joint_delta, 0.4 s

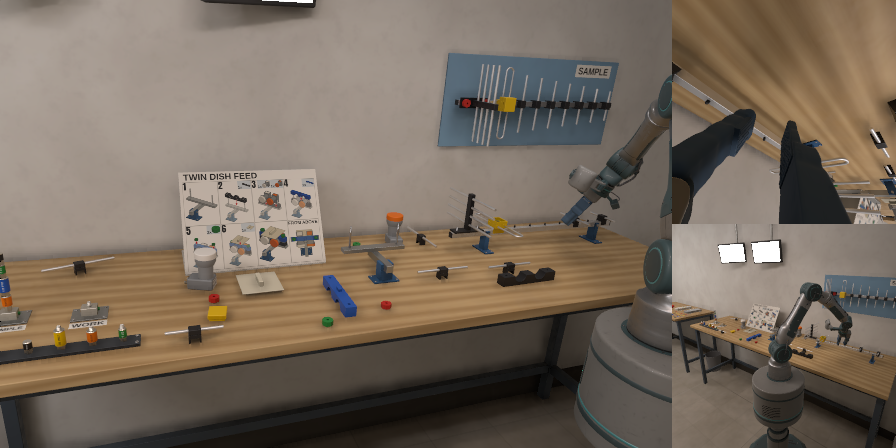R joints 53 23 109 42 43 -95, 452 -380 134, 49 10 -86, -19 98 0, 36. Torso joints 164. Base. Camera -206 1275 631, 69 -64 -33, -66 -75 5

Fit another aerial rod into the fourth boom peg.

R439471568483574310500 B500500500
